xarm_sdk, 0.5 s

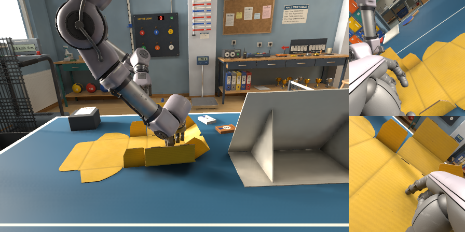R 87 -64 13, -1 1 -100, 14 99 1, 72, tips 15 -13 122, 26 104 125, 5 43 74, -11 40 66, -27 38 59. L 1 130 145, -1 -11 -99, 14 98 -11, 26, tips 15 -18 109, 23 -75 110, 5 -43 74, -11 -41 66, -27 -37 59. Base. Camera -50 -731 401, 21 91 -35, 97 -24 -4
right.set_servo_cartesian([86.6, -63.7, 12.8, 179.5, -0.4, 172.0])
right.set_gripper_position(638)
right.move_thumb(15.1, -13.3, 121.7)
right.move_index(25.8, 104.3, 124.6)
right.move_middle(5.0, 43.3, 74.5)
right.move_ring(-11.3, 40.3, 66.2)
right.move_little(-27.1, 37.7, 59.2)
left.set_servo_cartesian([1.4, 129.8, 144.6, -173.7, 0.1, 172.1])
left.set_gripper_position(232)
left.move_thumb(15.4, -17.8, 108.6)
left.move_index(23.5, -75.0, 109.7)
left.move_middle(5.0, -43.1, 73.7)
left.move_ring(-11.4, -40.5, 65.6)
left.move_little(-27.0, -37.3, 59.2)
base.move(0.0, 0.0, 0.0)

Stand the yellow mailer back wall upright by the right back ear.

right.set_servo_cartesian([85.7, -65.4, 3.3, 180.1, 0.1, 171.9])
right.set_gripper_position(507)
right.move_thumb(15.7, -7.9, 123.1)
right.move_index(25.0, 90.9, 128.0)
right.move_middle(5.0, 43.7, 73.6)
right.move_ring(-11.3, 40.2, 65.5)
right.move_little(-27.1, 37.1, 59.5)
left.set_servo_cartesian([-33.4, 116.9, 107.9, -174.1, -0.1, 172.1])
left.set_gripper_position(233)
left.move_thumb(15.7, -18.4, 108.7)
left.move_index(23.4, -75.1, 109.7)
left.move_middle(5.0, -43.1, 73.8)
left.move_little(-27.2, -37.7, 59.6)
